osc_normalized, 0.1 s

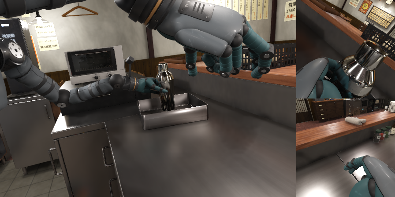R 650 -114 269, 31 52 -79, 86 -51 0, 85, tips 15 -4 125, 24 97 126, 7 97 125, -10 40 66, -22 39 60. L 592 382 130, 86 -31 -41, -34 -94 0, 64, tips 15 -9 124, 21 -87 125, 4 -88 125, -13 -87 122, -28 -84 109. Camera 533 -424 316, -4 96 -26, 99 0 -12

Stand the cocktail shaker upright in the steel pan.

[0.000, 0.000, 0.000, 0.000, 0.000, 0.000, -0.78, 0.000, 0.000, 0.000, 0.000, 0.000, 0.000, 0.000, 0.000, 0.000, 0.000, 0.000, 0.000, 0.000, 0.000, 0.000, 0.001, 0.000, -0.024, 0.000, 0.007, 0.000, -0.03, 0.000, 0.000, 0.000, 0.000, 0.000, 0.000, 0.000, 0.000, 0.000, 0.000, 0.000, 0.000, 0.000, 0.000, 0.000]
